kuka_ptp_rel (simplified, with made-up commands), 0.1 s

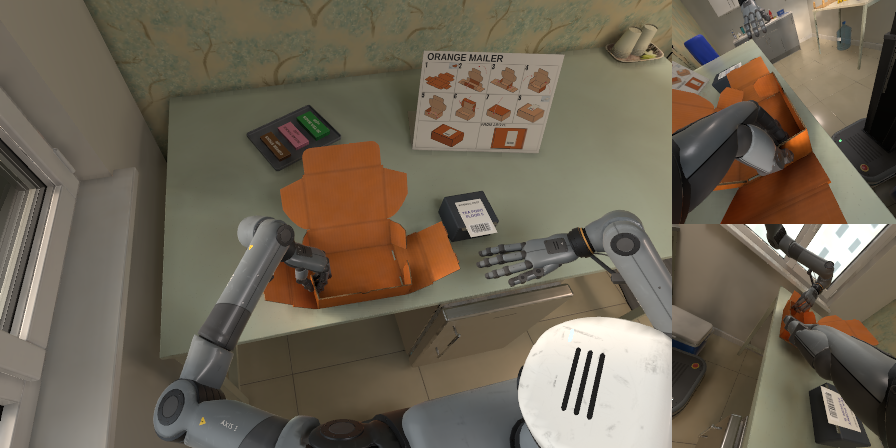R joints -19 54 25 136 103 -86 -48, 362 -280 1122, 3 15 -99, 23 96 15, 26, tips 58 103 74, 33 139 101, 6 153 101, -22 144 97. L joints 30 57 -29 105 102 -86 -47, 471 191 1054, -24 0 -97, 3 100 -1, 0, tips 17 -39 123, 24 -53 124, 6 -52 123, -13 -50 120. Torso joints 810. Base. Camera 78 243 1938, 53 -14 -84, -23 -97 2

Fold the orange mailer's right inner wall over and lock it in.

R: PTP_REL {A1 -0.03, A2 0.00, A3 0.02, A4 0.09, A5 -0.01, A6 0.02, A7 0.06}
R: GRIP(26.8)
L: PTP_REL {A1 0.19, A2 -0.28, A3 -0.12, A4 -0.52, A5 0.18, A6 -0.36, A7 -0.44}
